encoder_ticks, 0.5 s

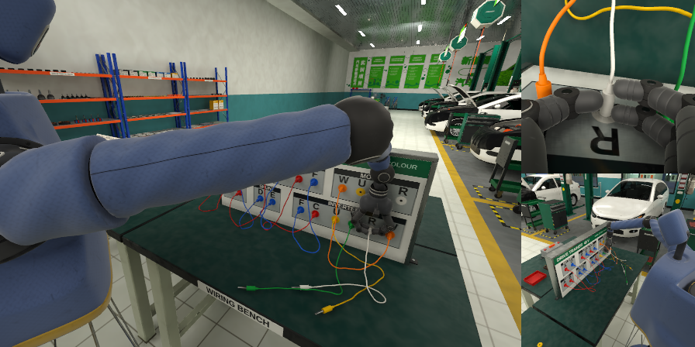R joints 103 24 -124 60 -63 23 11, 1032 -273 107, 11 6 -99, -49 87 0, 9, tips 0 -17 158, 15 14 159, -15 14 159. Torso joints 717. Base. Camera 220 -688 642, 53 78 -34, 83 -56 1
3214,2316,640,2729,1335,2305,2168,9,0,-17,158,15,14,159,-15,14,159,717,0,0,2048

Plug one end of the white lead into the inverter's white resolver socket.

3252,2361,634,2819,1338,2293,2161,25,0,-25,159,15,23,160,-15,24,160,717,0,0,2048
